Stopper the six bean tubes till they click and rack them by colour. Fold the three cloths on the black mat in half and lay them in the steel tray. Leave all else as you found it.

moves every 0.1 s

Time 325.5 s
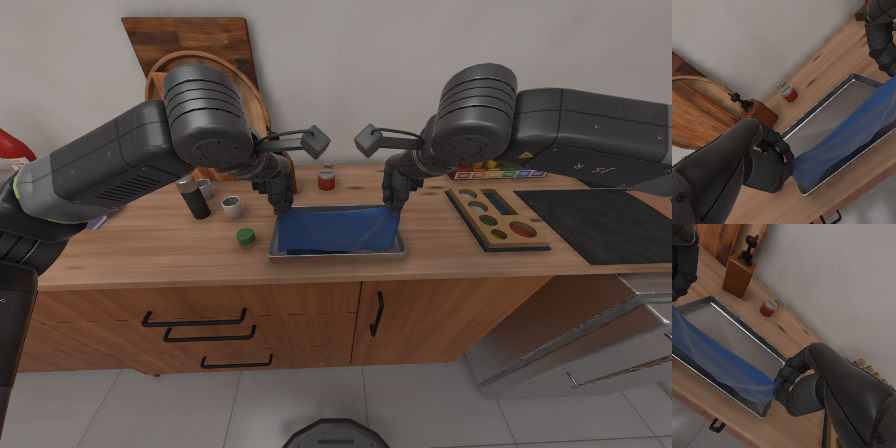C543 R528569338500600500487500599000t517538623i522552624m507548626r490543556l478542551e606529288 L474569336500600500494500400000t519460622i523447624m505458623r490457556l478458551e400548295 E500536

R500507505 L500507505
R500507505 L499507505
R500507505 L499506506
R499506506 L500506506
R499506506 L500506506
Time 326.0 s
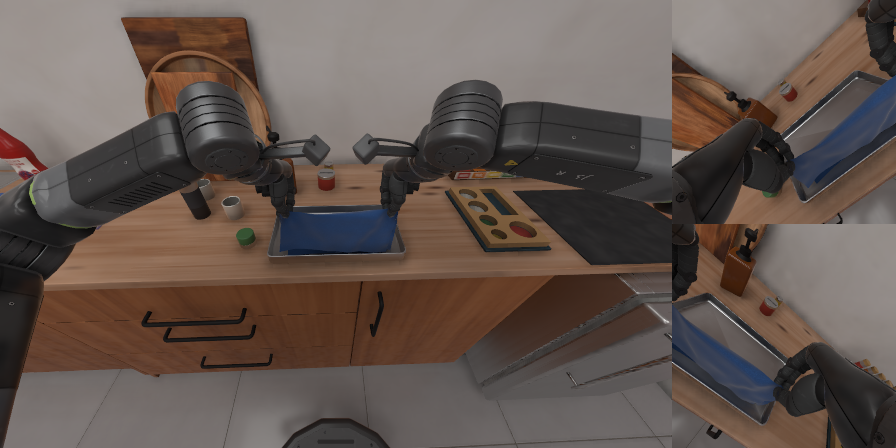C543 R528573341500600500487500599000t517538623i522552624m507548626r490543556l478542551e605531289 L474573339500600500494500400000t519460622i523447624m505458623r490457556l478458551e400551295 E500536

R500506506 L500506505
R500506506501500500500 L500506506501500500500
R500505506 L500506506
R500505505502500500500 L500506506
R500505505 L500505505502500500500
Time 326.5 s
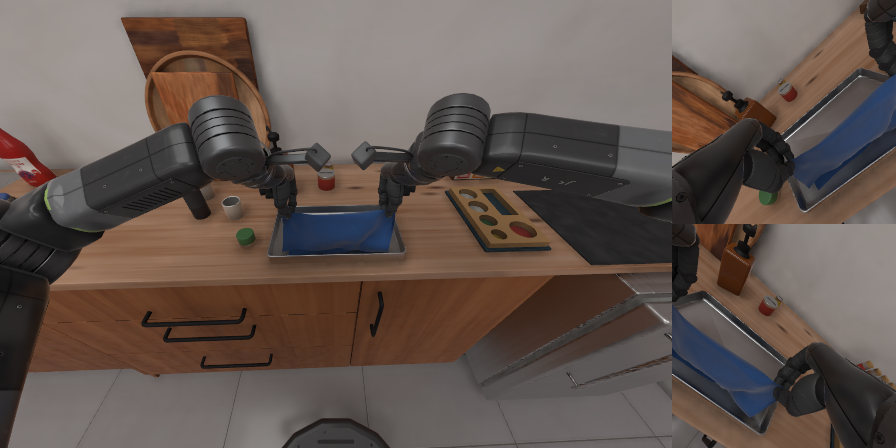C543 R528576344500600501487499599000t517538623i522552624m507548626r490543556l478542551e605533290 L474576342500600501494501400000t519460622i523447624m505458623r490457556l478458551e400553296 E500536

R500505505502500500500 L500504505
R500504504 L500504504
R500503503501500501500 L500503503501500499500
R500502502 L500502502
R500501501501500500500 L499501501501500500500
